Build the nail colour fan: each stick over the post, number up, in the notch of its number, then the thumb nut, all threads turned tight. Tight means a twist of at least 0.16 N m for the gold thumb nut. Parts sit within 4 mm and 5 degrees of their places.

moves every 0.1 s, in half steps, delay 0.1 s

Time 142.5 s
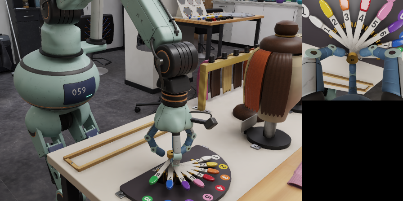C522 R512603410500600501425500434037t500474632i523513632m477513633e470493468

R500500500498392499500
R500500500501392498500
R500500500501392498500
R500500500500394500500
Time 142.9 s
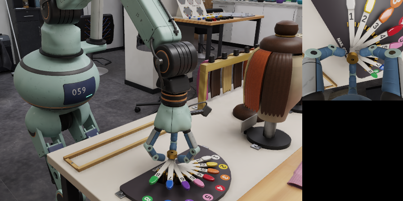C522 R512603410500600500496500400037t500474632i523513632m477513633e470493468

R500500500500392500500
R500502500500394500500
R498500499500392500500
R500500500500394500500
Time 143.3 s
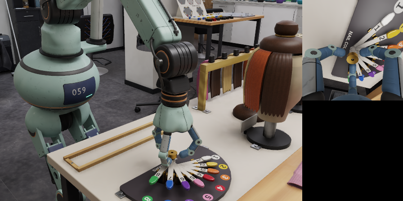C522 R512603410500600500568500427037t500474632i523513632m477513633e470493468

R500500500501392498500
R500500500501392498500
R500500500500392500500
R500500500498394499500
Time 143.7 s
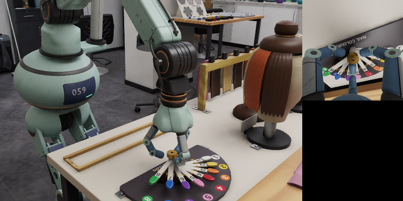C522 R512603410500600501600500498037t500474632i523513632m477513633e470493467

R500500500499394497500
R500500500500392500500
R500500500500394500500
R500500500500394500500
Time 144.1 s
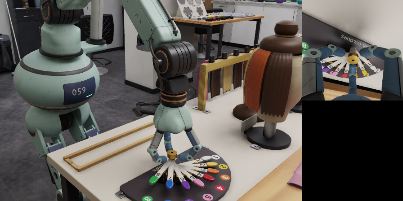C522 R512603410500600500571500570037t500474632i523513632m477513633e470493468

R500500500500394500500
R500500500501396498500t500505500i496498500m504497500
R500500500501408498500
R500500500498422499500t500505500i496498500m504497500
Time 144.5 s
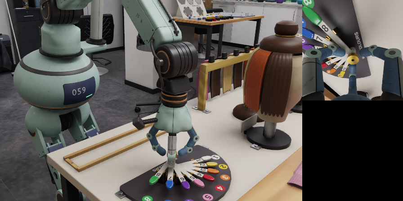C522 R512603410500600501509500600037t500474632i523513632m477513633e470493467

R500500500498442499500t500503500i496498500m505497500
R500500500500466500500t500503500i496498500m505498500
R500500500500496500500t500503500i496498500m505498500
R500500500500520500500t500503500i498499500m500500499
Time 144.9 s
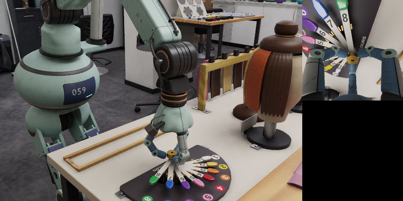C522 R512603410500600500457500590024t500480632i517510632m483510633e470493468

R500500500500546500500t500501500i500501500
R500502500500568500500t500500499i497499498m504497497
R500500500500586500500t500502498i494498496m507495496
R500500500500598500500i494497497
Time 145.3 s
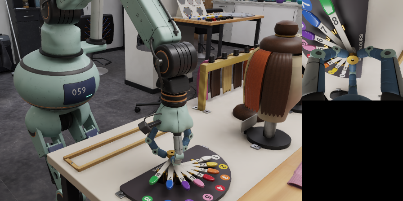C522 R512604410500600500487500599023t500481633i517510633m483510633e470493468

R499500497502606501500t500503498
R499498497502610501500
R499500497499610502500
R498500499499608502500
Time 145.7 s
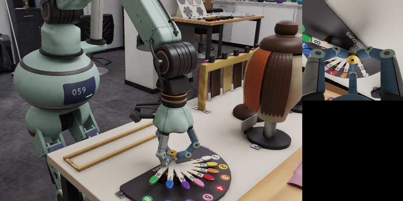C522 R513604410500600501550499586021t500482632i516509632m484510632e470493468

R498498499500606500500i495497497
R498500499502606501500m505495497
R498500499502608501500
R498498499500608500500
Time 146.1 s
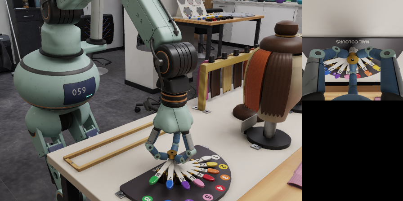C522 R513604410500600500597500524021t500482632i516509632m485510632e470493468

R498498499500608500500
R498500499502606501500
R498500499502608501500
R498500499499608502500
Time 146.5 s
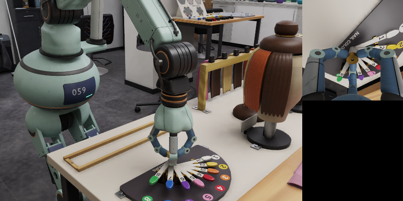C522 R513604410500600500585500447021t500481632i516509632m485510632e470493468

R500500500499608502500i494499497m503495498
R499500502500606500500
R499500502500606500500
R500500500502608501500
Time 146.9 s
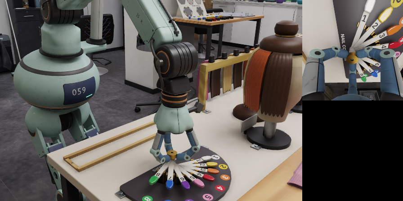C522 R513604410500600500520500402021t500481632i516508632m485509632e470493468

R500500500500608500500
R500500500500608500500
R500498500500608500500
R500500500500608500500
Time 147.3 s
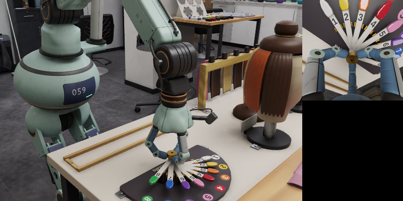C522 R512604410500600500435500424021t500481632i515509632m484509633e470493468

R500500500499606502500
R500500500501608503500
R502500501500608500500i496497497
R500500500500606500500
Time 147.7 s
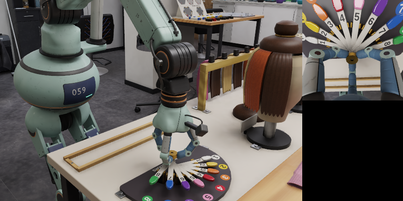C522 R512604410500600500400500493021t500481632i515509632m484508633e470493468

R501500498500596500500
R501500498499578502500
R501498498499554502500
R501500498500534500500
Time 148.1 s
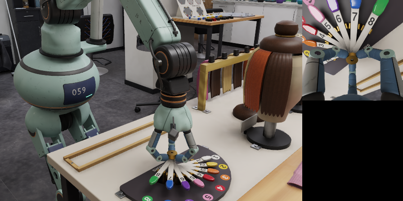C522 R512604410500600500419500559021t500481632i515509632m484509633e470493468

R501500498500518500500
R501498498500506500500
hold
hold
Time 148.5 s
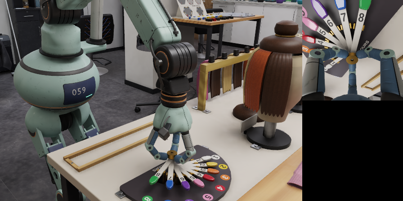C522 R512604410500600500430500572021t500481632i515509632m484509633e470493468

R501500498500496500500t500502499i498499499m503497499
R501500498500494500500t500501500i499500500m501500500
R501500498500484500500t500498500i502501500m498501500
R501500498500472500500t500495500i504502500m496502500
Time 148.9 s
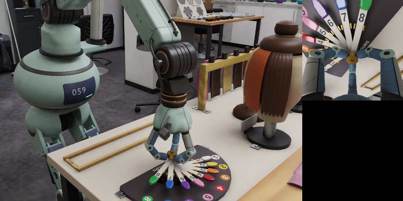C522 R512604410500600500429500571021t500481632i515509632m484509633e470493468

R500500500500454500500t500492500i507503499m493504499
R500500500500434500500t500495500i507503500
R500500500500412500500i504502500m497502499
R500500500500400500500
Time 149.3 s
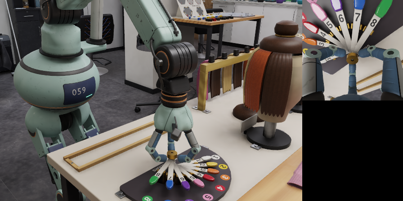C522 R512604410500600500410500543035t500474632i521512632m478512633e470493468

R500500500501396498500
R500500500501394498500
R500500500499392497500
R500500500498392499500
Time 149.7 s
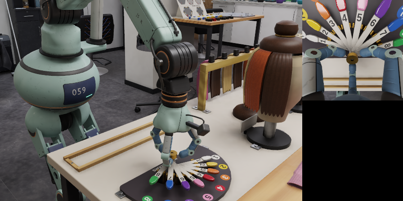C522 R512604410500600501405500468037t500474632i523513632m477513632e470493468

R500500500500392500500
R500500500500394500500
R500500500501392498500
R500500500501394498500
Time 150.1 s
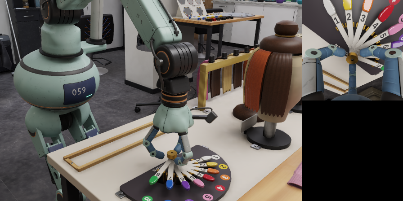C522 R512604410500600500457500410037t500474632i523513632m477513632e470493468

R500500500500394500500
R500500500500392500500
R500500500500394500500
R501500498501394498500i500500501
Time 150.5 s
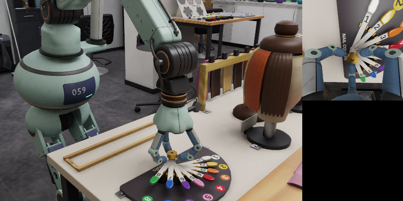C522 R512604410500600500535500406037t500474632i523513632m475510632e470493468

R504500498499392497500m503503501
R503502499500392500500m503505501
R500500500500392500500m501502501
R500500500501392498500
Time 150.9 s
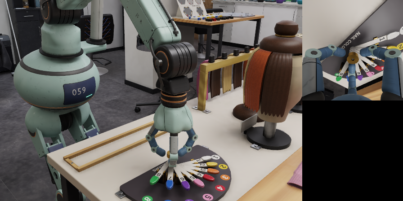C522 R512604410500600500587500451036t500474632i523513633m477511632e470493468

R500500500501392498500
R500500500500392500500
R500500500498392499500
R500500500498394499500
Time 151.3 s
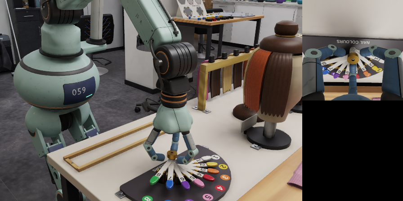C522 R512604410500600501592500538036t500474632i523513633m478514633e470493467

R500500500500392500500
R500500500500394500500
R500500500501394498500
R500500500501394498500t500505501i495497500m504497500
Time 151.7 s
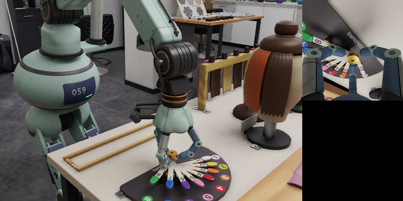C522 R512604410500600500538500592036t500474632i523513633m478514633e470493468

R500500500500408500500
R500500500498422499500m505497499
R500500500498444499500t500503500i495497500m505497500
R500500500500466500500t500503500i495497500m505497500
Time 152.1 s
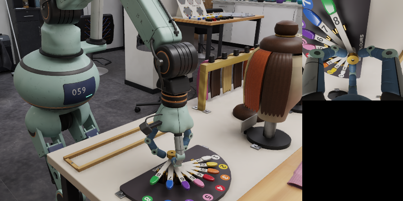C522 R512604410500600500470500595027t500479633i519511633m481511633e470493468

R500500500500494500500t500503500i495497500m500499500
R500500500500520500500t500501500i499500499
R500500500500546500500t500501498i496498497m505498497
R500502500500568500500t500503497i493496495m509495495
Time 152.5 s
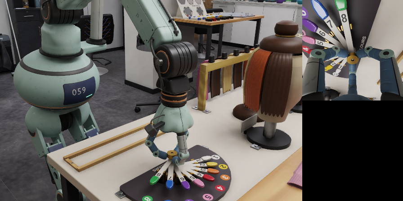C522 R512603410500600500462500593023t500481633i516509634m482510633e470493468

R500500500500586500500
R500500500502600501500t500505497i491497495
R496500500502606501500i489496494m506496496
R489502503501608503500t500507495i486494492m505497496
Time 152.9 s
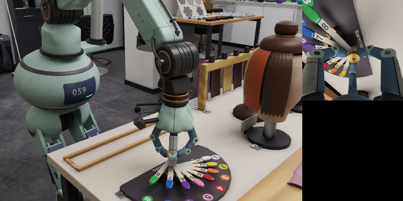C522 R514603409501600500521500598022t500479633i520509634m488507631e470493468

R484502504501610503500t500508495i484492491
R485500503500614500500t500507496i487491492m503498498
R491500504502610501500t500506497i492489494m507498497
R493500505502608501500i494488495m508498496
